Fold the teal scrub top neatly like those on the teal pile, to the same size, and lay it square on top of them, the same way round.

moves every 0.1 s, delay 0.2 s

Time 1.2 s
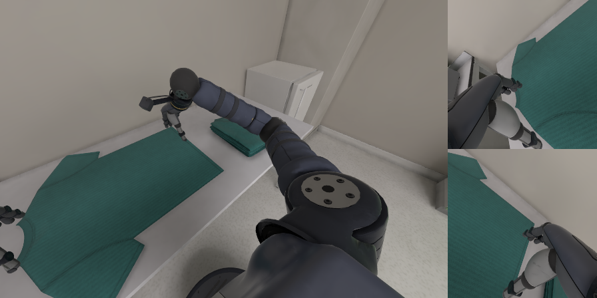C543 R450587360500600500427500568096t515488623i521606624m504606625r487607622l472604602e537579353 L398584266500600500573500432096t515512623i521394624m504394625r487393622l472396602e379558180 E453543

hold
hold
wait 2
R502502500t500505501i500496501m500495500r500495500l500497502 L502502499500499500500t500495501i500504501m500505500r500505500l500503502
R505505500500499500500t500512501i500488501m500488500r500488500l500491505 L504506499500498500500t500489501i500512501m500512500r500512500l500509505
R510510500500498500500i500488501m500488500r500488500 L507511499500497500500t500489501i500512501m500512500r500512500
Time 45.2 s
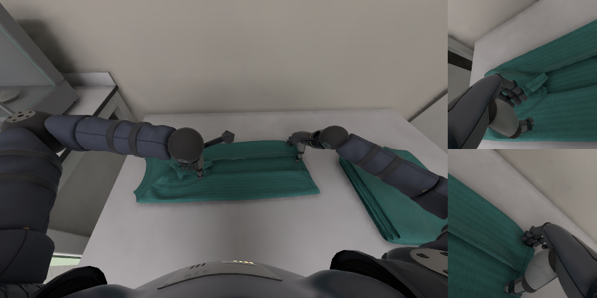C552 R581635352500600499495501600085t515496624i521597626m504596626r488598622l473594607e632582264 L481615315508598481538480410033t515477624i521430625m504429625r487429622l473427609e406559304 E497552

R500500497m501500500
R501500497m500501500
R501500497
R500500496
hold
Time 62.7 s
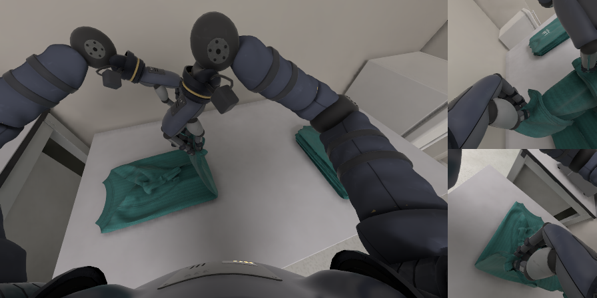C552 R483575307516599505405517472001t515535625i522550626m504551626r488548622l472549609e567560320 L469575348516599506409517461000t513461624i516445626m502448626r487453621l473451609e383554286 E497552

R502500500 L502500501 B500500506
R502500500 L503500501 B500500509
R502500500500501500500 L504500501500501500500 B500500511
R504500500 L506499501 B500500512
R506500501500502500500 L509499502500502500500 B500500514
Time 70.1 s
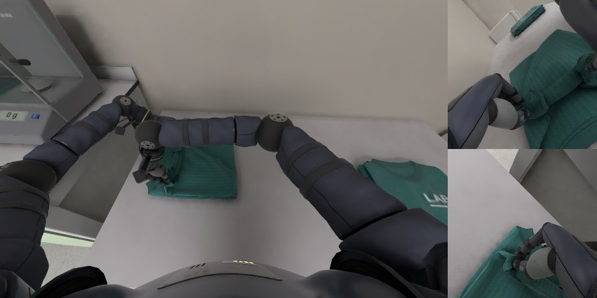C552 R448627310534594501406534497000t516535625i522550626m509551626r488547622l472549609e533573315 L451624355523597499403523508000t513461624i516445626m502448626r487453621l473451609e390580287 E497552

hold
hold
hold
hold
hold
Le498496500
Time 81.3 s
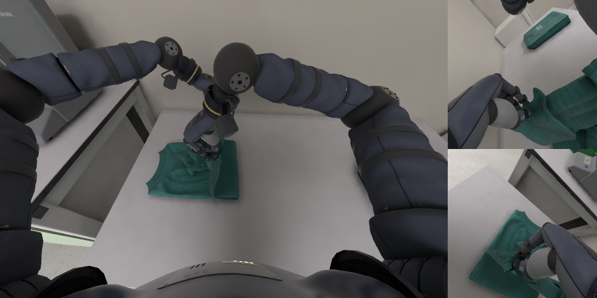C552 R495582308522598499403522504000t516535625i522550626m509551627r488547622l472549609e584553317 L503583353517599500401517501000t516461624i522446626m502448626r487453621l473451609e411537305 E497552

R512496500 L511497500
L504500500
R499500500
hold
hold
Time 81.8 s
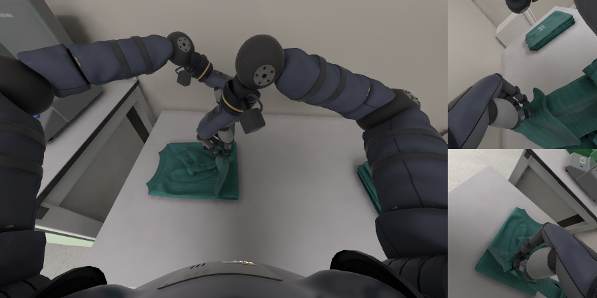C552 R501581308521598499402521505000t516535625i522550626m509551627r488547622l472549609e589554315 L508581353516599500401516500000t516461624i522446626m502448626r487453621l473451609e415535307 E497552

R500500500500501500500
R500500500
hold
hold
hold
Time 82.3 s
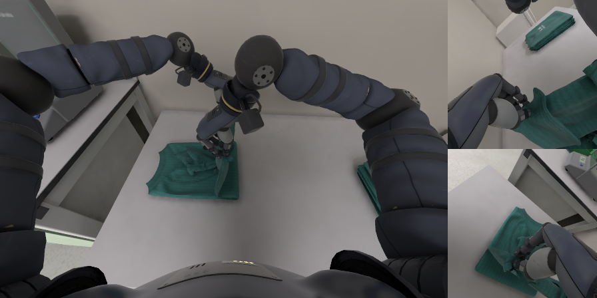C552 R501581308521598499402521506000t516535625i522550626m509551627r488547622l472549609e589554315 L508581353516599500401516500000t516461624i522446626m502448626r487453621l473451609e415535307 E497552

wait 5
R495501500 L495502500
R489504500 L489504500
R485506500 L485506501
R483508501 L483508501
R482510501 L481511501
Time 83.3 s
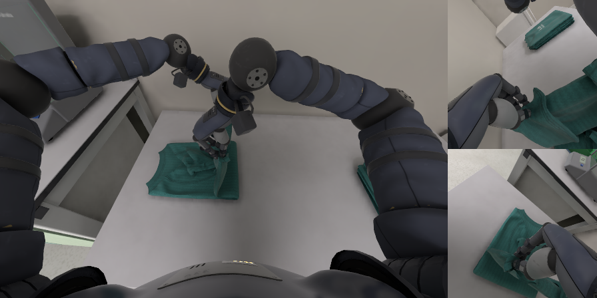C552 R497582308521598499402521506000t516535625i522550626m509551627r488547622l472549609e585554317 L504583353516599500401516500000t516461624i522446626m502448626r487453621l473451609e412537306 E497552

R480512501500499500500 L480513501
R476516501500499499500 L477516501500501499500e484510493
R473518501500499498500 L474518501e483511492
R472520500500498498500 L472521501500501499500e482514491
R472521501 L472522501e483515491
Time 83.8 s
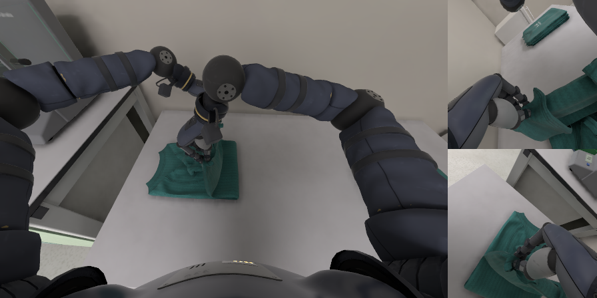C552 R485590309523597499403523504000t516535625i522550626m509551627r488547622l472549609e573557320 L492591354517599500401517501000t516461624i522446626m502448626r487453621l473451609e404542302 E497552

R473522501500499499500 L473522501499500498500e484515491
R474522501500499498500 L474521501500501498500
R475522500501498498500 L474522501500501499500
R475522500 L475522501500501499500
R476523500500499499500 L476522501500501499500
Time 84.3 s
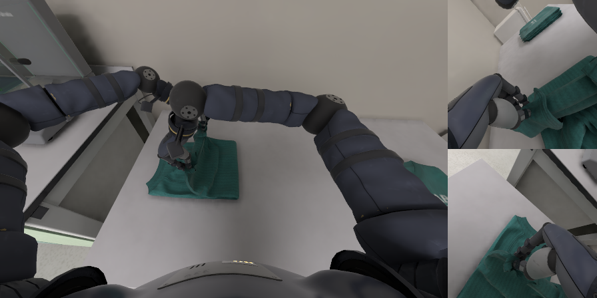C552 R470602310527596499404527501000t516535625i522550626m509551627r488547622l472549609e558561321 L478603354520598500402520502000t516461624i522446626m502448626r487453621l473451609e396550297 E497552

R477523501500499498500 L477522501500501499500
R477523500500499498500 L477522501500502499500
R478523500500499499500e478506496 L478522501e495510495
R481521500500499499500 L482520501500501499500e497508497
R484519500501499499500 L485518501
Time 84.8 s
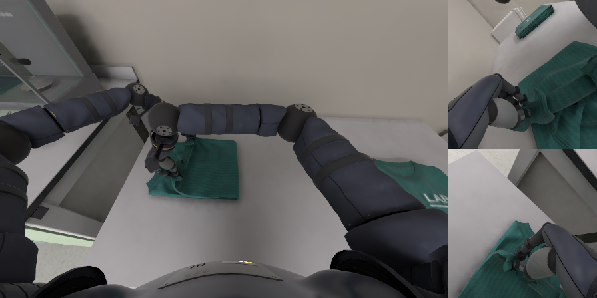C552 R457615310530595500405530499000t516535625i522550626m509551626r488547622l472549609e545566319 L465615355522598499402522505000t516461624i522446626m502448626r487453621l473451609e391558294 E497552

R487518500501499499500 L486517500
R489516500500499499500 L488515500500500499500
R490515500500499499500 L490513500
R491514500500499499500 L492512501
R493512500500499499500 L493510501
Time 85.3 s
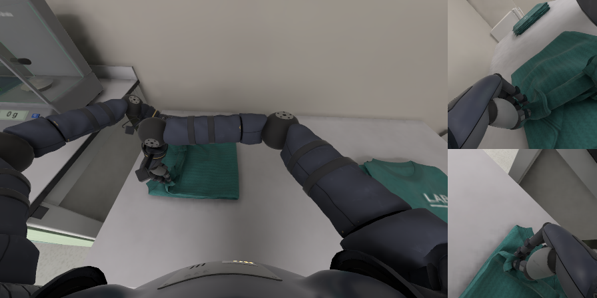C552 R450624310533595501406533498000t516535625i522550626m509551626r488547622l472549609e536570316 L457624355524597499403524505000t516461624i522446626m502448626r487453621l473451609e390563292 E497552

R496510500500499499500 L495509500500500499500
R498506499 L497506500
hold
R500500500
hold
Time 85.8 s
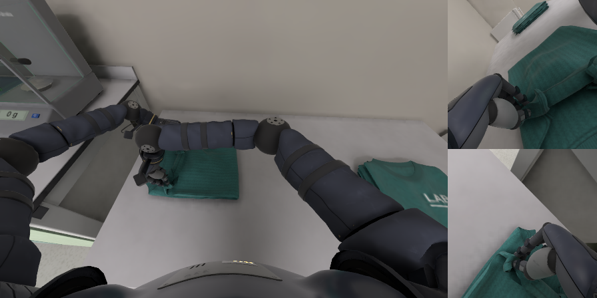C552 R448629310534594501406534496000t516535625i522550626m509551626r488547622l472549609e533572315 L455628355525597499403525505000t516461624i522446626m502448626r487453621l473451609e390566292 E497552

hold
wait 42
R499500500500501507500 L498500500500500507500
R498501500500501515500t503529488i497485493m496492495r499503500l499504501 L496501500500500514500t502474488i498514494m503507496r500496501l499497501e504482507
R499501500499500519500t501511496i499501499m496503498r499510500l499510501 L497500501501500517500t500493496i499501498m502496499r500493500l498490501
R499500500499500518500t499494500i499514500m497513499r499521501l500521501 L497500501501500516500t499509500i499489500m502490499r499483501l499484501
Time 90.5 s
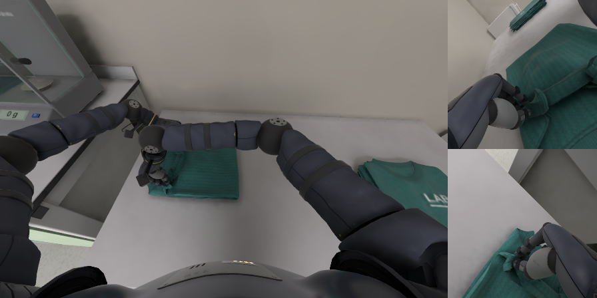C552 R447629310524597501403524497000t516535625i523550626m508551627r488548622l472549609e539575316 L454629355515599499401515505000t516461624i522446626m502448626r487452621l473450609e391562293 E497552

R499500500500501517500t499490500i497517500m499512499r500514500l501516500 L498500500501500515500t499513500i500487500m501488499r500487500l500486500
R501500500500501516500t499487500i497516499m499514499r501507499l501509499 L499500500501500514500t499515501i500487500m501487500r501492499
R502500500499500514500t500493500i498508499m499507499r501504499l501504499 L501500500501500512500t500508501i500494500m500492501r501493500l501494499
R501501500499500511500t500498500i499502500m500503500 L500501500501500510500t500502500i500499499m500497500
R498502500500501509500i500498500r500503500 L498502499500500507500i500501500
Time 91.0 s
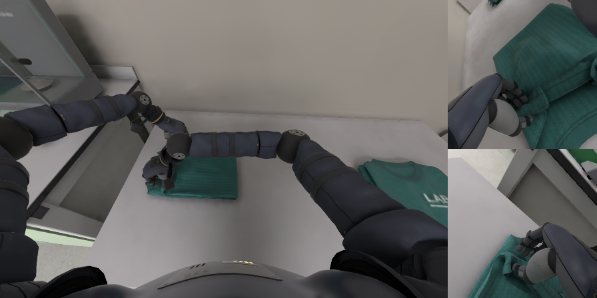C552 R446629310493600500400493498028t515526624i521569625m504568625r487565622l472568609e553585315 L452629356487599501401487505028t515475624i521431625m504432625r488437621l472433610e394554297 E497552

R496502501500501506500 L495502500500500505500t500499500i500501500m500501500
R495502501500500504500m500499500 L493502500
R494502501500500503500 L493501500500500501500e499496499
R492502501500501502500 L491501500500500501500
R491501501500501502500 L490501501
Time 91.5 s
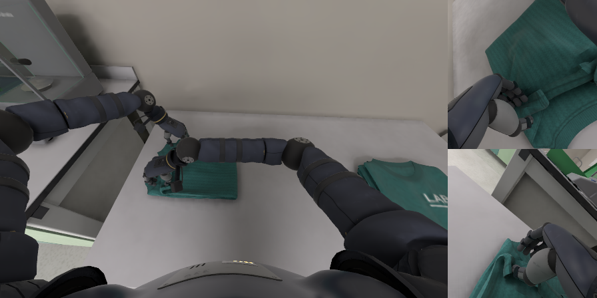C552 R443630310482598500402482498027t515526624i521567625m504567625r488568622l473570609e555590313 L449630355479598501402479505027t515474624i521432625m504433625r488432622l472431609e395552297 E497552

R489500500500500502500t500501500 L488501501500500501500
R487500501500500502500 L487501501500500501500
R486501501500501502500 L486500501500500501500
R486501501e488498500 L486500500500500501500
R486500501500501501500 L486500500
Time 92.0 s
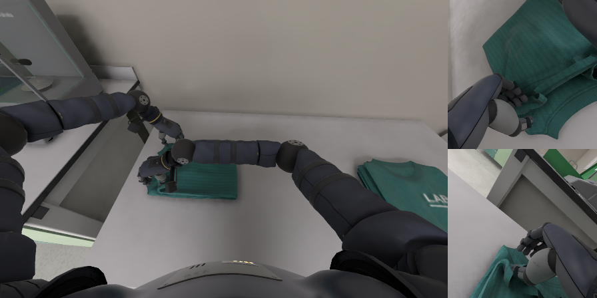C552 R437631311478598500402478500026t515527624i521567625m504567625r488568622l473570609e550591312 L442630356477597501403477505027t515474624i521432625m504433625r488432622l472431609e393552296 E497552

R487499501 L486500501500500501500
R489500501500501501500 L488500501
R490499501 L490500500
R492498500500501501500 L492498500
R494495500 L493495501
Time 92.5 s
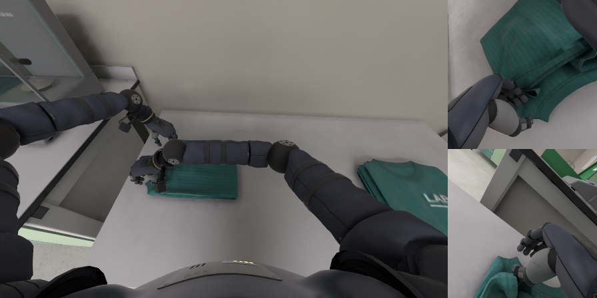C552 R430630312477597500403477501026t515527624i521567625m504567625r488568622l473570609e544590311 L435630356476597501403476505027t515474624i521432625m504433625r488432622l472431609e391553294 E497552

R496493500501501500500 L494492501
R497489501501502500500 L496489500e499492499
R500485500500502499500e499486506 L499485500500500499500
R503481499500502499500e501477510 L503482500
R506477499500503498500e504478509 L506478499500500498500
